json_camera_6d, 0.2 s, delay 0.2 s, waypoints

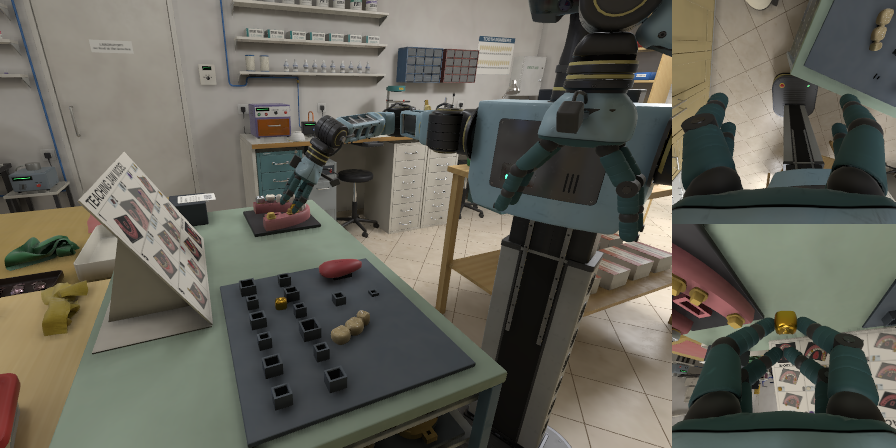R -127 -58 945, -52 82 24, 15 36 -92, 19, tips 18 -16 132, 19 20 132, -19 7 129, -19 -9 129. L 275 -17 416, 0 93 37, -69 -27 67, 112, tips 19 66 131, 19 -66 131, -19 -66 131, -19 66 131. Base. Camera 418, 0 -93 -37
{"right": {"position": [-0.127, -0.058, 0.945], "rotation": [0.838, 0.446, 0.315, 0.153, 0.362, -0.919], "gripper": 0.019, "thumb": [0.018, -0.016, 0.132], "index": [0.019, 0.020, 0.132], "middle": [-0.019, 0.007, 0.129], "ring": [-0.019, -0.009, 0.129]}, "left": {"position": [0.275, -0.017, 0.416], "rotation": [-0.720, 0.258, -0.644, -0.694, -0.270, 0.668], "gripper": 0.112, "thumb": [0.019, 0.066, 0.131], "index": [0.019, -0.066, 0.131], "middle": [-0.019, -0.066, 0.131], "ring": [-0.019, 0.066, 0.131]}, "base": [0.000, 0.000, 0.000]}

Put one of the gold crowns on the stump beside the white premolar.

{"right": {"position": [-0.157, -0.099, 1.047], "rotation": [0.847, 0.496, 0.195, -0.006, 0.374, -0.928], "gripper": 0.004, "thumb": [0.018, -0.009, 0.130], "index": [0.019, 0.008, 0.129], "middle": [-0.019, 0.007, 0.129], "ring": [-0.019, -0.009, 0.129]}, "left": {"position": [0.275, -0.017, 0.416], "rotation": [-0.720, 0.256, -0.644, -0.694, -0.270, 0.668], "gripper": 0.112, "thumb": [0.019, 0.066, 0.131], "index": [0.019, -0.066, 0.131], "middle": [-0.019, -0.066, 0.131], "ring": [-0.019, 0.066, 0.131]}, "base": [0.001, 0.001, 0.000]}
